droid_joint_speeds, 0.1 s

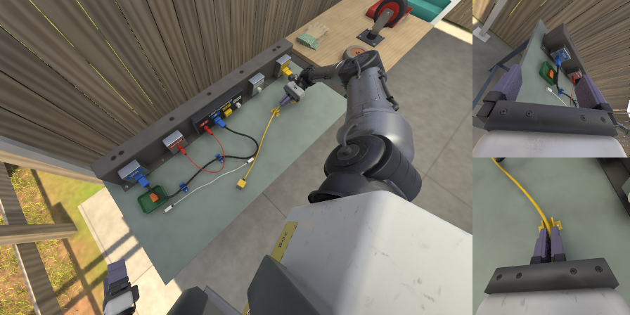R joints 25 79 -79 48 -6 81 -138, 294 -658 48, 32 76 -56, 92 -39 -1, 5. L joints -17 6 18 131 -123 52 4, 412 276 161, 88 -41 -24, -14 -70 70, 94. Torso joints 456. Base. Head -57 69. Camera 190 -47 719, 20 -30 -93, -84 -54 0

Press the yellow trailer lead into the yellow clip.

[-0.14, 0.15, -0.01, 0.32, 0.21, -0.46, 0.05, 0.95, 0.01, 0.00, 0.00, 0.00, 0.00, 0.00, 0.00, 0.00, 0.000, 0.000, 0.000, 0.00, 0.00, 0.00]
